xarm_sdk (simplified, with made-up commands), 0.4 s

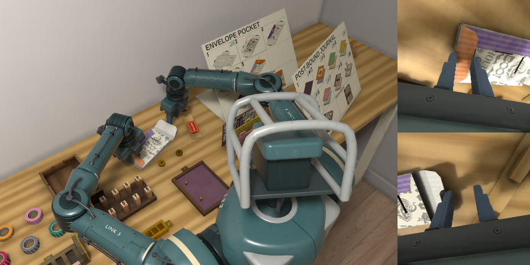R 628 -138 38, 16 4 -99, 32 -95 1, 31. L 556 76 33, 15 -17 -97, 31 -93 21, 23. Base. Camera -224 403 1010, 54 -42 -72, -62 -79 0
right.set_servo_cartesian([628.0, -137.7, 38.1, 179.4, -9.5, 18.7])
right.set_gripper_position(243)
left.set_servo_cartesian([556.0, 76.1, 33.1, 168.1, -5.1, 19.4])
left.set_gripper_position(176)
base.move(0.0, 0.0, 0.0)

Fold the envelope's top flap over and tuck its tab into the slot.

right.set_servo_cartesian([618.3, -108.2, 50.0, 185.9, -9.3, 18.9])
right.set_gripper_position(251)
left.set_servo_cartesian([555.8, 75.9, 27.3, 168.0, -4.9, 19.3])
base.move(-0.1, 0.1, 0.0)
